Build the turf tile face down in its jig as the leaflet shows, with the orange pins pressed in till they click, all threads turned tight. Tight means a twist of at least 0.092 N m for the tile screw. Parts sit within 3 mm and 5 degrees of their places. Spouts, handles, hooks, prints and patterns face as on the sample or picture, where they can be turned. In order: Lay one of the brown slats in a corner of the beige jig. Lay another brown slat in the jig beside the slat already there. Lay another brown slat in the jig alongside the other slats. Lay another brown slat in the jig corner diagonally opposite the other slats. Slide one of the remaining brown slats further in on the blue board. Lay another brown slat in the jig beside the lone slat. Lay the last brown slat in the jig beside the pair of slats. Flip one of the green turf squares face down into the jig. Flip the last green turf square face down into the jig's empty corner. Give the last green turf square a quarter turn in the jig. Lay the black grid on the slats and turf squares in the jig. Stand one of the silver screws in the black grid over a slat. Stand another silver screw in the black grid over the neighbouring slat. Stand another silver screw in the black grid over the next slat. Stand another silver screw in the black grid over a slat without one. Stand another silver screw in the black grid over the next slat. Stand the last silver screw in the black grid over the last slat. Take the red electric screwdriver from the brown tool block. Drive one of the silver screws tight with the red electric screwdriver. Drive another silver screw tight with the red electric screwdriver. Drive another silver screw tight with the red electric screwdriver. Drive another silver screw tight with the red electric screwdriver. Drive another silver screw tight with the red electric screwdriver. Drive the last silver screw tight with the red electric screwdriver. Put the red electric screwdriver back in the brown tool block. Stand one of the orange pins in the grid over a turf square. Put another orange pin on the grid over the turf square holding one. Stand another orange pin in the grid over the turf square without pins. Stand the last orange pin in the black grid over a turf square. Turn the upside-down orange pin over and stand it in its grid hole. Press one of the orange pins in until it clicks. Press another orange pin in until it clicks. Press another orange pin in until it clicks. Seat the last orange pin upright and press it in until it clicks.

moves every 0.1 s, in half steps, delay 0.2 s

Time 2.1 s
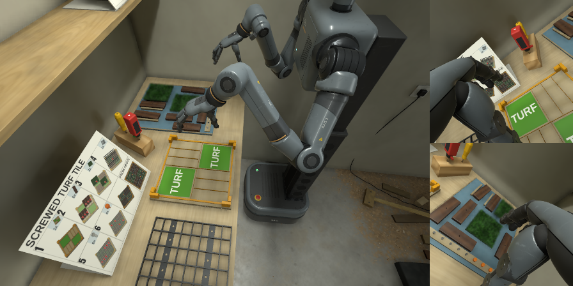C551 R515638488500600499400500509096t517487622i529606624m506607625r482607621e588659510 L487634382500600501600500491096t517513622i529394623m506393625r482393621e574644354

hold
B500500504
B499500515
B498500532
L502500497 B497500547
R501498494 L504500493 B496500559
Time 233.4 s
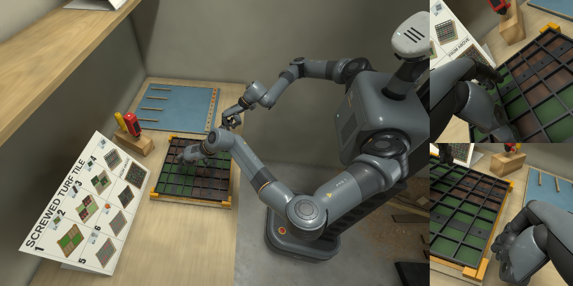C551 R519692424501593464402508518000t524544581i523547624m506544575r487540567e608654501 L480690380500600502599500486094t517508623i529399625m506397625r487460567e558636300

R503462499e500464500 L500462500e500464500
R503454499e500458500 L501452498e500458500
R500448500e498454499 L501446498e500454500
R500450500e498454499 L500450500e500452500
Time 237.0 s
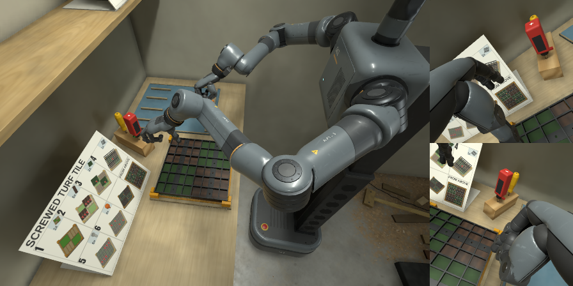C551 R490653424502593464401507513000t523544581i523547624m506544575r487540567e573616506 L454650378499600502600502491094t517508623i529399625m506397625r487460567e534597303

B529503555
R524490498501500503500 B522502541
R518494506 B513501522
L506494510
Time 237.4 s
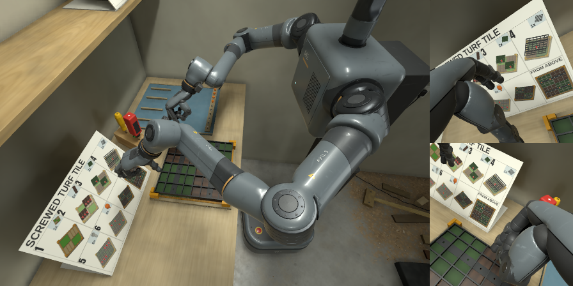C551 R466655395511593466401509491000t524544581i523547624m506544575r487540567e537616495 L441653343500600503599500512094t517508623i529399625m506397625r487460567e539597288

R496502511 L495500513
hold
hold
hold
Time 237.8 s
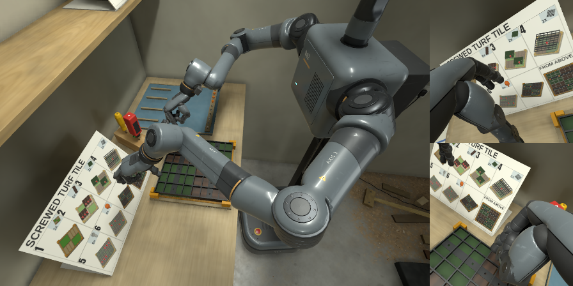C551 R466654394511593466401508489000t523544581i523547624m506544575r487540567e529616492 L442652341499600502599501514094t517508623i529399625m506397625r487460567e539598286

hold
hold
hold
L498500503
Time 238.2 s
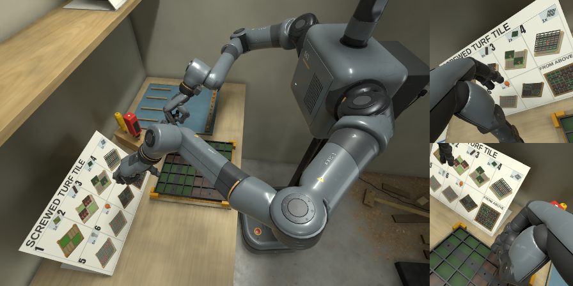C551 R466654393511593466401508489000t524544581i523547624m506544575r487540567e530616492 L441652340499600502599501514094t517508623i529399625m506397625r487460567e539598286

hold
Rt500500501i500502501 B500500500
Rt499500511i501513504
Rt497486534i503533505
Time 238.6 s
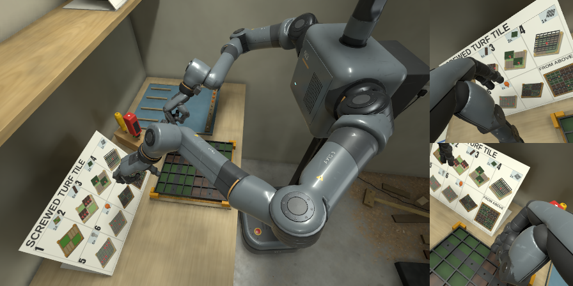C551 R466654394511593466401508489000t524544581i523547624m506544575r487540567e530616492 L441652341499600502599500514094t517508623i529399625m506397625r487460567e539598286

Rt495459542i505548501
Rt495448530i505546496
Rt496455510
hold
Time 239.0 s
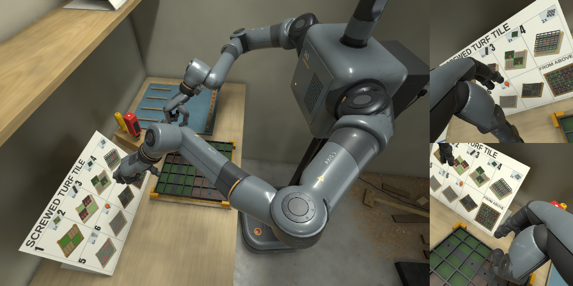C551 R466654394511593466401508489025t520523620i527585628m506544575r487540567e530616492 L441652341499600502599501514094t517508623i529399625m506397625r487460567e539598286

Rt499490498
Rt500496499
hold
hold
R506510513504502500500t500504501i500498500
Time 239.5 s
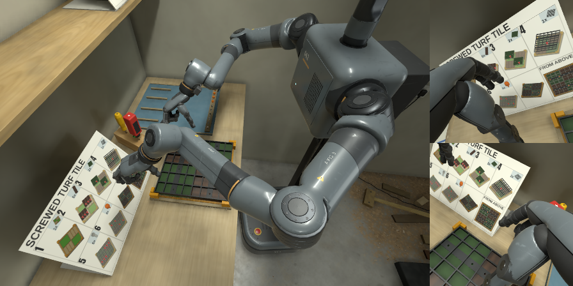C551 R466654394511593466401508489068t517487622i529601625m506544575r487540567e530616492 L441652340499600502599501514094t517508623i529399625m506397625r487460567e539598286

R515522527510504503500t500509502i499492500
R526540547518506506500t500511502i499491500
R534554566524510507500t500513501i499493499
R538562575527510509500t500511500i499493499
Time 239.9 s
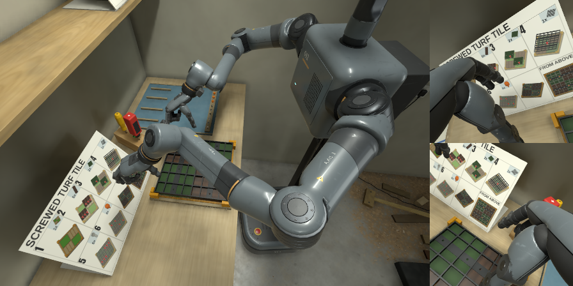C551 R468657398509595470401507492059t517493623i528594627m506544575r487540567e531616494 L441652340499600502599500514094t517508623i529399625m506397625r487460567e539598286

R539564576528510507500t500509499i499491499
R539566576528512507500t500509500i499490500
R538566575528512507500t500511500i499489500e534504524
R538566578530510508500t500511500i499488500e532502521
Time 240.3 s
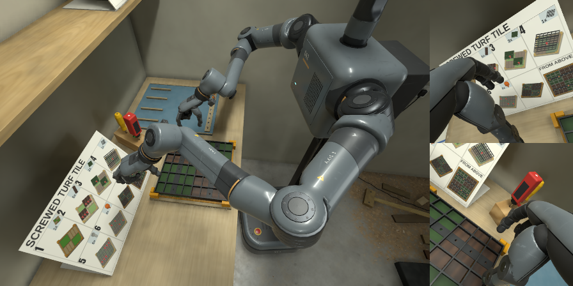C551 R476671414502599489400502500041t517506624i527584625m506544575r487540567e539618501 L441652341499600502599501514094t517508623i529399625m506397625r487460567e539598286

R538566578530510508500t500509500i499488500e533506519
R539568576528512507500t500507500i499487500e531512514
R538568575528512507500t500508500i500494500
R535568571528510507500t500509500i500495500
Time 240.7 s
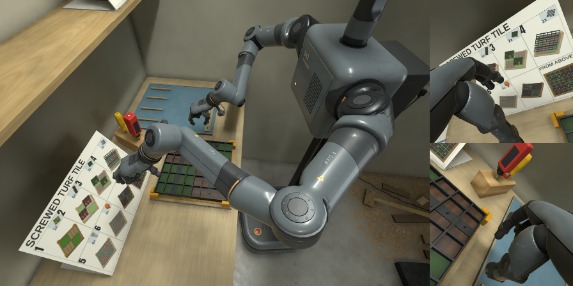C551 R484685432496599511400495508022t517518624i526570625m506544575r487540567e547619506 L441652341499600502599500514094t517508623i529399625m506397625r487460567e539598286

R532566565524508507500t500503499i499494498r500500499
R520558542516506505500t501518495i498479492m500500498r500500497
R509544517t500503500i500499500m500501500r500500499
R502524504t501511498i500493498m500500499
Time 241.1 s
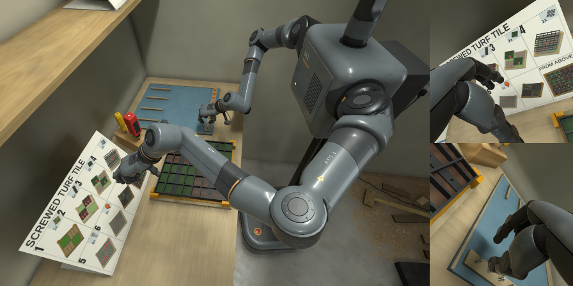C551 R491698446492596528402488513011t517526624i525563625m506544575r487540567e554622507 L441652341499600502599501514094t517508623i529399625m506397625r487460567e539598286

Rt502521492i499485492m500500497r500500498
Rt500498500i501504501m500500501r500500501
Rt499491503i501513504
hold
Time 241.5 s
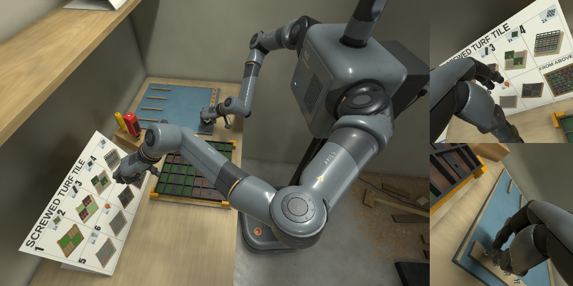C551 R492704448492595531402487514000t517540620i524550620m506544573r487540565e555625506 L441652340499600502599501514094t517508623i529399625m506397625r487460567e539598286

hold
hold
hold
hold
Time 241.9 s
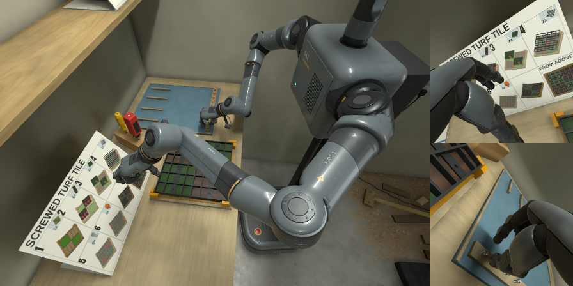C551 R492704448492595531402487514008t517529624i525563625m506544575r487540566e555625506 L441652341499600502599501514094t517508623i529399625m506397625r487460567e539598286

R500508500
R503516499
R503520499e496504495
R500518500
R500516500
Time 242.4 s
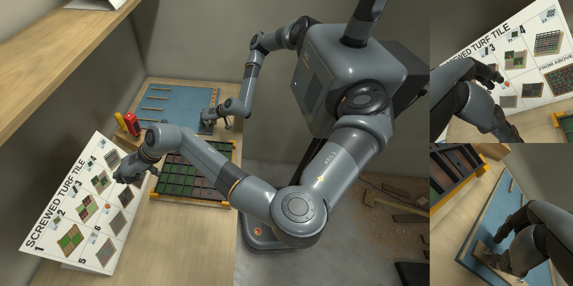C551 R492706448492595531402487514008t517529624i525563625m506544575r487540566e555626506 L441652341499600502599501514094t517508623i529399625m506397625r487460567e539598286

R501512498
hold
hold
hold
